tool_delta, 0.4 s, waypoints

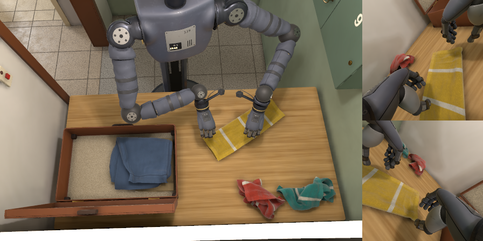R 109 1304 443, 2 99 -10, 33 -10 -94, 32, tips 15 23 125, 21 70 125, 4 71 125, -12 71 122, -28 73 109. L 302 1306 453, 5 100 5, 30 -7 95, 37, tips 15 -21 124, 21 -72 125, 4 -73 125, -13 -73 122, -27 -75 110. Base. Camera 1402, -2 94 35, 100 2 0

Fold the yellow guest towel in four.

R503502509495499513501t500500500i500501501m500500500r500500500l500500500 L547425501498497551501t500501500i500500500m500500500r500500500l500500500 B500500500
